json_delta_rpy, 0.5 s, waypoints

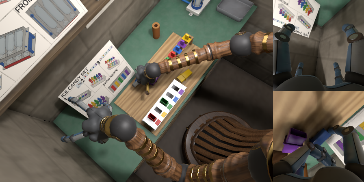R 706 200 34, 39 5 -92, 91 10 39, 0, tips 0 35 114, 57 0 179, 0 -8 137, -57 0 179. L 565 576 423, 59 40 -71, -80 12 -59, 195, tips 0 110 179, 110 0 179, 0 -110 179, -110 0 179. Base. Camera 271 431 1211, 31 -11 -94, -63 -77 -11

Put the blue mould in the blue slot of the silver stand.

{"right": {"position": {"x": -0.1, "y": -0.2, "z": -0.2}, "thumb": {"thumb_x": 0.0, "thumb_y": -0.5, "thumb_z": 7.6}, "index": {"index_x": -17.8, "index_y": -0.3, "index_z": -3.1}, "middle": {"middle_x": 0.2, "middle_y": -6.4, "middle_z": -8.9}, "ring": {"ring_x": 17.2, "ring_y": -2.1, "ring_z": -3.3}}, "left": {"position": {"x": 0.1, "y": -0.1, "z": 0.0}}, "base": {"forward": -0.1, "left": 0.0, "turn_left": 0.0}}
